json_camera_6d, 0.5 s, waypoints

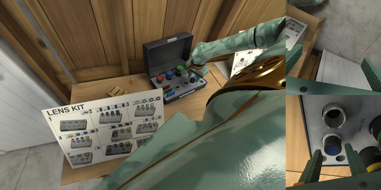R 298 -102 755, 20 41 89, -67 -61 43, 42. L -414 192 252, 0 58 81, -91 34 -24, 110. Base. Head -42 55. Camera 1443, 0 -57 -82
{"right": {"position": [0.298, -0.102, 0.755], "rotation": [-0.720, 0.676, -0.155, -0.666, -0.611, 0.429], "gripper": 0.042}, "left": {"position": [-0.414, 0.192, 0.252], "rotation": [0.418, 0.740, -0.527, -0.908, 0.339, -0.245], "gripper": 0.110}, "base": [0.000, 0.000, 0.000], "head": [-0.734, 0.959]}

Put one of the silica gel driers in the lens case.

{"right": {"position": [0.145, -0.148, 0.680], "rotation": [-0.512, 0.798, -0.318, -0.853, -0.426, 0.303], "gripper": 0.042}, "left": {"position": [-0.414, 0.192, 0.252], "rotation": [0.418, 0.740, -0.527, -0.908, 0.339, -0.244], "gripper": 0.110}, "base": [0.000, 0.000, 0.000], "head": [-0.732, 0.958]}
